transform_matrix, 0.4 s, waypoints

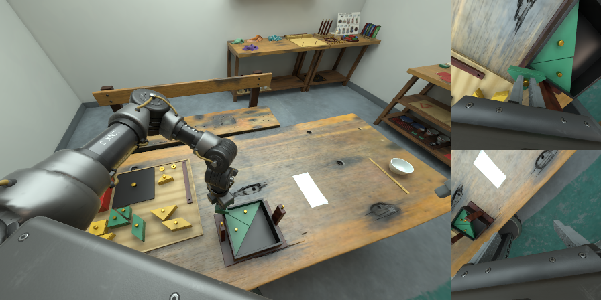R 433 -461 1209, 0 0 -100, 0 -100 0, 110. L 395 119 903, -1 0 -100, -60 -80 0, 12. Base. Head 16 48. Camera 126 21 1548, 64 18 -74, 27 -96 0
right matrix: 1.000 0.000 0.000 0.433 0.000 -1.000 -0.001 -0.461 0.000 0.001 -1.000 1.209; gripper: 0.110
left matrix: 0.800 -0.600 -0.006 0.395 -0.600 -0.800 0.002 0.119 -0.006 0.002 -1.000 0.903; gripper: 0.012
base: 0.000 0.000 0.000
head: 0.278 0.837

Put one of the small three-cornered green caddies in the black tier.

right matrix: 1.000 0.000 0.000 0.433 0.000 -1.000 0.000 -0.461 0.000 0.000 -1.000 1.209
left matrix: 0.566 -0.824 -0.003 0.443 -0.824 -0.566 -0.003 -0.034 0.001 0.004 -1.000 0.898; gripper: 0.000
base: 0.000 0.000 -0.001
